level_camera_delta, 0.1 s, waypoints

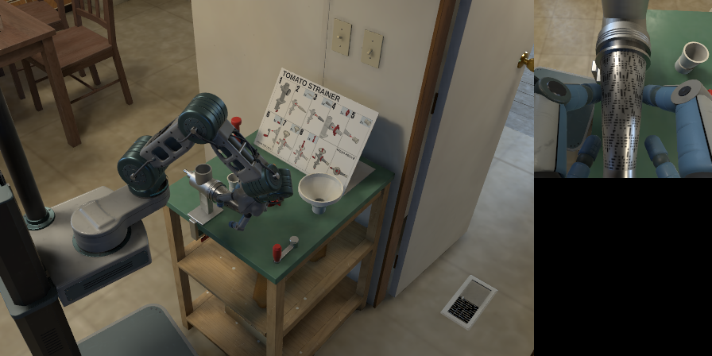R -94 1142 1180, -50 75 45, 87 46 20, 75, tips 0 -42 158, 39 0 159, 0 52 157, -53 0 157. Base. Camera 2031, 0 66 75, 100 0 0

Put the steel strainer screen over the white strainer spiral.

R495498504498500498485t500509498i485500495m500500500r501500501 B501500500
